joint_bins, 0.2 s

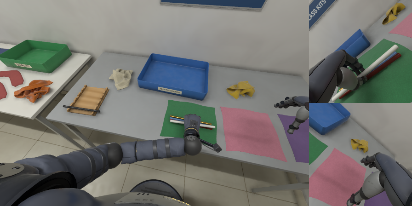R joints 89 94 -93 118 -111 55 -147, 462 -440 232, 0 0 -100, 100 -5 0, 96, tips 15 -12 123, 21 106 124, 4 106 125, -13 107 122, -28 104 102. L joints 28 -1 -74 89 -32 -75 72, 484 -134 40, 42 -4 -91, -90 14 -42, 8, tips 16 -35 125, 21 -58 126, 4 -57 125, -12 -54 121, -28 -54 110. Torso joints 794. Base. Head 10 52. Camera 124 13 648, 60 11 -79, 17 -98 0

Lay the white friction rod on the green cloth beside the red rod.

128 128 128 128 128 128 128 255 128 128 128 128 128 128 128 128 128 128 128 128 128 128 128 128 130 124 126 127 132 128 0 128 128 128 128 128 128 128 128 128 128 128 128 128 128 128 128 128 128 128 128 128
